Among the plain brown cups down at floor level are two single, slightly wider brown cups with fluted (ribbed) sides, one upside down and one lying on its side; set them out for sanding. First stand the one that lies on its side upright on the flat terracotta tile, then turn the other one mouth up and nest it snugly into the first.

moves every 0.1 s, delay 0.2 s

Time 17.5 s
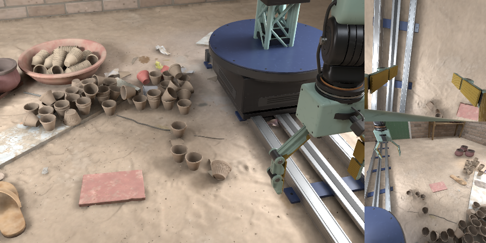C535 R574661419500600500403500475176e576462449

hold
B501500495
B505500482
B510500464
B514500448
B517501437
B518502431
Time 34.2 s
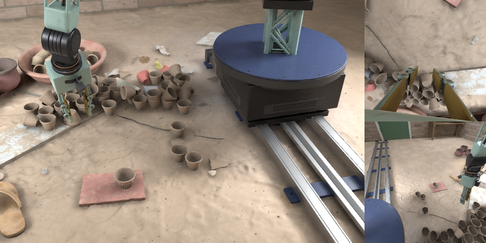C535 R408702550494595532412510453054e443509535

R487500512511501512500
R492500508508500509500
hold
hold
hold
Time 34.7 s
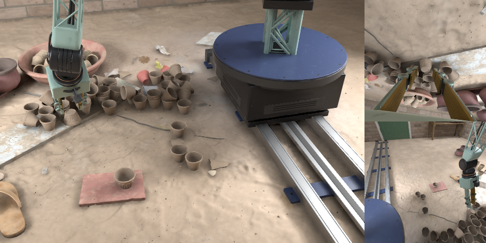C535 R398701560478582553408501460054e448519530

R501501500
hold
R501501501
R501501500
R501501500
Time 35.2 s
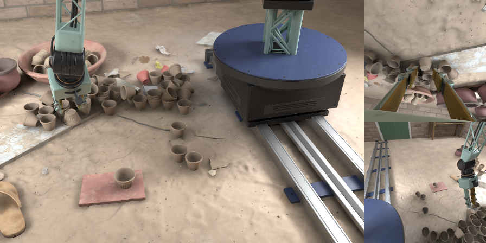C535 R398701560476580554409500459054e449520529

hold
hold
R499506503
R497513506
R496520510501500500500
R494522511
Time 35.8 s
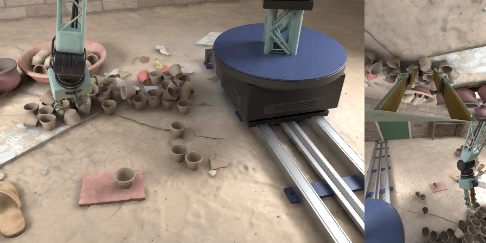C535 R398702561476580555409500459054e450521530

R496522511
R496517509
R497512506
R498507504
R499504502
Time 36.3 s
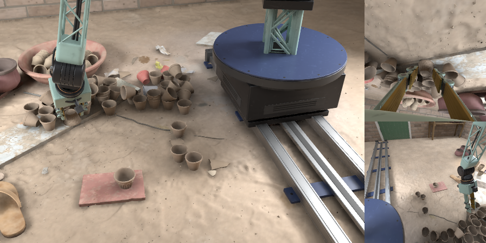C535 R396712566477580556409502460054e452534535

hold
hold
R500499500500500501484
hold
R500500500
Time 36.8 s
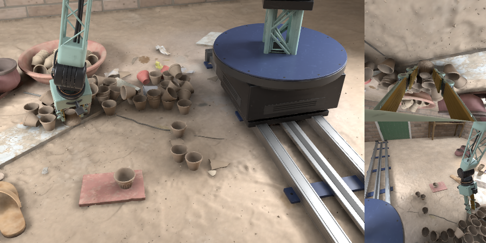C535 R396714567476580555409501459054e452536537

hold
hold
R500502500500500500492
hold
hold
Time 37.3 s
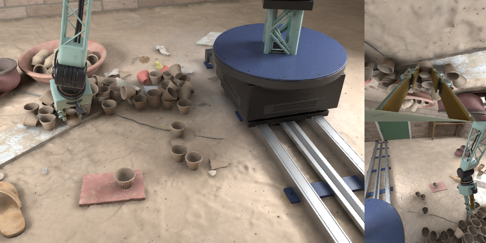C535 R396714567475579555409500459042e452536536

R503497498500499498500
R507491495
R513480490501498496500
R519472486501498494500
R522468478499499492500
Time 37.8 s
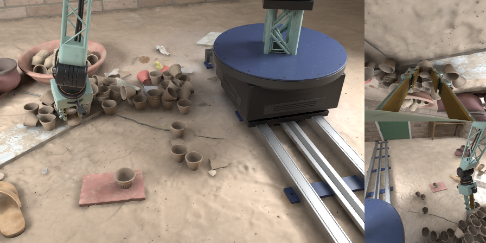C535 R397713566475580555409500458042e452533535

R523471472496500490500
R520480469492503488504
R517490468488505487500
R513500468484506487500
R509503468482506488500
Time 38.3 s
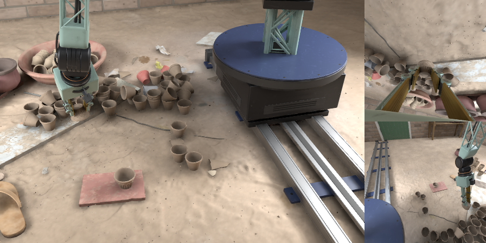C535 R407699554482585550411508454042e449514526

R507505472483506489500
R505504474483506491500
R506505475484505492500
R505504476484505492500
R505504476484505492500
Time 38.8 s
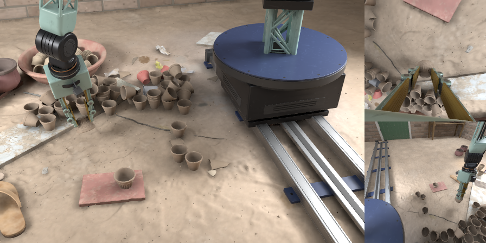C535 R413701539502596529409514460042e445508530

R505504475483504493500
R506504475483504494500
R505504476483504495500
R505504476483505496500
R505505475482505496500
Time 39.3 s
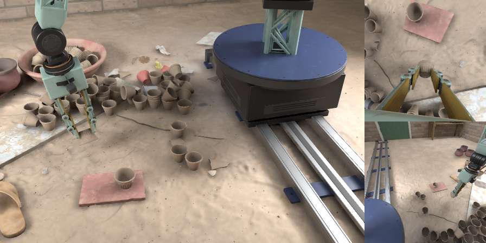C535 R417703527514599505408515463042e442508538

R505504474481505496500
R505505473480505496500
R505505471479505497500
R506505469478505497500
R506505468478505497500
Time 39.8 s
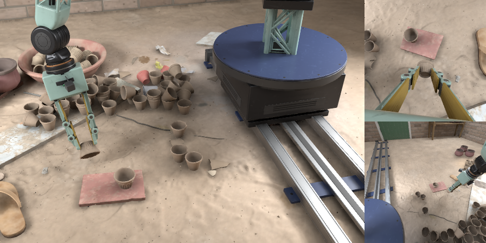C535 R420705514521595478407513467042e440513546

R506505468477505498500
R506505469477506499500
R506505469477506499500
R505505471478505500500
R505504475480504500500
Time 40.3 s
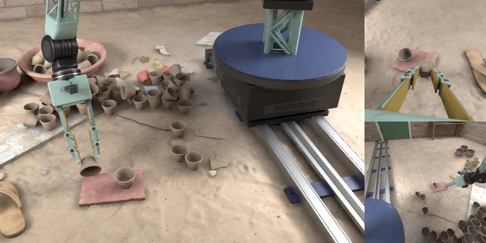C535 R424708498523582447405507470042e442527554

R502502483485504501500
R501501490490503501500
hold
hold
hold
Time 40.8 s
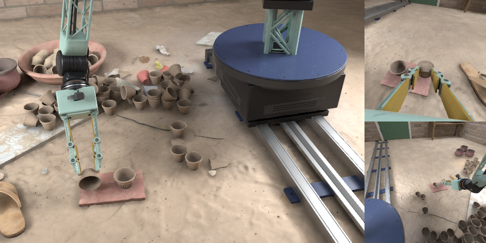C535 R427709487520565427403501474042e447543559

hold
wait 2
R499500499
hold
R500500499
hold
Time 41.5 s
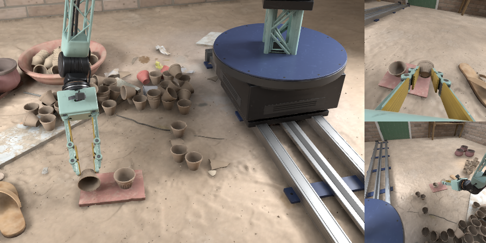C535 R426709487519564425403500475042e448544560

hold
R500501500
R500504500
R500507500
R500508500
R500507500500501501500
